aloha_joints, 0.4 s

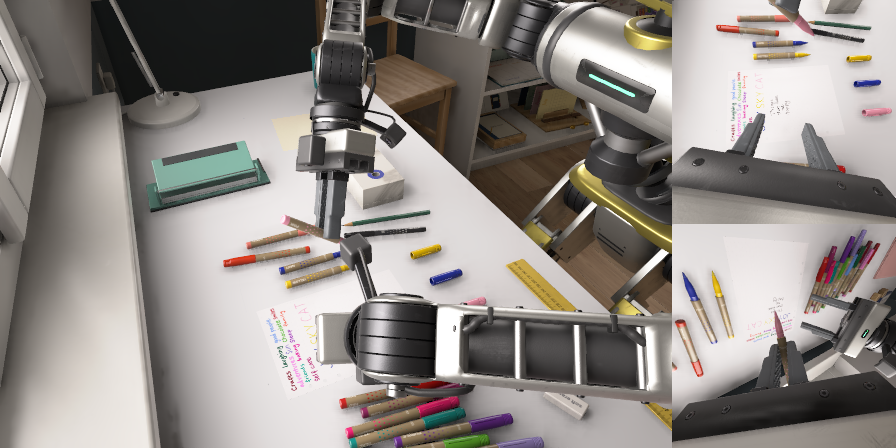R joints 105 37 -102 102 -85 46 -125, 515 -30 131, 36 53 -77, -26 85 46, 11. L joints 90 33 -97 68 130 -71 97, 531 88 60, -12 -61 -78, -94 32 -10, 52. Torso joints 240. Base. Camera 688 410 536, -30 -71 -64, -91 41 -3
[1.576, 0.567, -1.687, 1.190, 2.264, -1.231, 1.685, 0.48, 1.830, 0.649, -1.779, 1.772, -1.480, 0.795, -2.173, 0.10, 0.240, 0.000, 0.000, 0.000]

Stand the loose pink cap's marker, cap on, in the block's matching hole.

[1.666, 0.618, -1.739, 1.554, 2.050, -1.269, 1.560, 0.37, 1.668, 0.661, -1.551, 1.558, -0.876, 1.064, -2.490, 0.00, 0.241, 0.000, 0.000, 0.000]
